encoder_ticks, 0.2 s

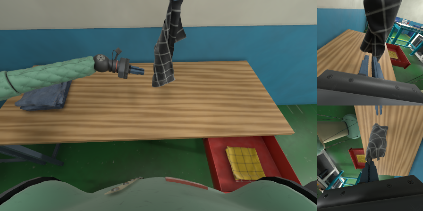R joints 112 29 -92 97 118 -110 -28, 709 -56 1424, -21 -18 -96, 96 13 -24, 2. L joints 66 56 -85 109 143 -32 -80, 714 94 1088, 6 -95 -30, -100 -6 0, 11. Torso joints 836. Base. Head 0 54. Camera 139 3 1584, 57 0 -82, 0 -100 0
3319,2376,1001,3153,3385,797,1731,2,2796,2682,1085,3293,3679,1684,1142,11,836,0,0,2048,2047,2667

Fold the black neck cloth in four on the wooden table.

3341,2371,977,3156,3381,805,1705,0,2767,2681,1118,3290,3676,1675,1140,28,836,0,0,2048,2047,2666
